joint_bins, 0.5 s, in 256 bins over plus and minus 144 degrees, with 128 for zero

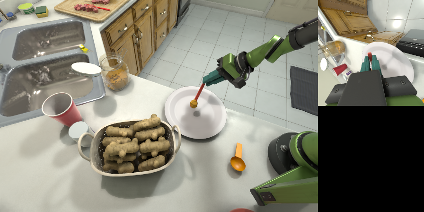R joints 16 11 30 137 76 19 -35, 351 162 101, 39 47 -79, -42 -68 -60, 10. Camera 46 476 533, 51 -19 -84, -35 -94 0

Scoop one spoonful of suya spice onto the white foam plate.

131 132 126 135 158 144 74 0
